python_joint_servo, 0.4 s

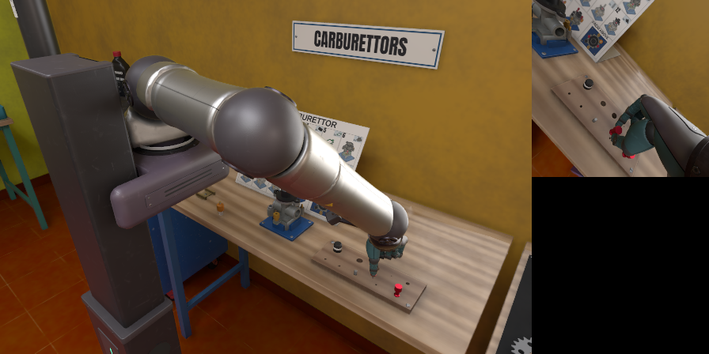R joints 106 86 49 94 -39 23 -71, 323 -361 64, 0 0 -100, 97 26 0, 4, tips 15 32 124, 16 57 125, 7 44 63, -10 41 57, -21 40 52. Torso joints 913. Base. Camera -316 -592 657, 66 58 -48, 65 -76 -2
arm.servo_j([1.848, 1.499, 0.848, 1.634, -0.674, 0.398, -1.242])
arm.gripper.move(0.004)
arm.move_thumb(0.015, 0.032, 0.124)
arm.move_index(0.016, 0.057, 0.125)
arm.move_middle(0.007, 0.044, 0.063)
arm.move_ring(-0.010, 0.041, 0.057)
arm.move_little(-0.021, 0.040, 0.052)
torso.move(0.913)
base.move(0.000, 0.000, 0.000)

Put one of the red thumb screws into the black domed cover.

arm.servo_j([1.705, 1.276, 0.747, 1.945, -0.641, 0.119, -1.034])
arm.gripper.move(0.000)
arm.move_thumb(0.017, 0.043, 0.121)
arm.move_index(0.018, 0.046, 0.121)
arm.move_middle(0.007, 0.045, 0.062)
arm.move_ring(-0.010, 0.043, 0.056)
arm.move_little(-0.021, 0.041, 0.051)
